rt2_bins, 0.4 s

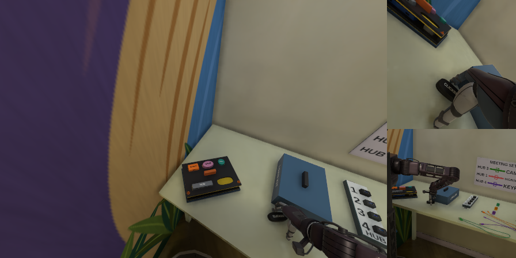R 364 -260 803, 0 0 -100, 95 30 0, 78, tips 12 -7 104, 20 82 106, 6 86 105, -9 34 56, -18 33 50. Base. Camera 131 21 1392, 73 21 -65, 28 -96 0

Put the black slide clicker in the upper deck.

0 127 128 127 128 128 128 42 128 135 128 128 123 128 128 122 128 128 128 128 128 128 128 128 128 128
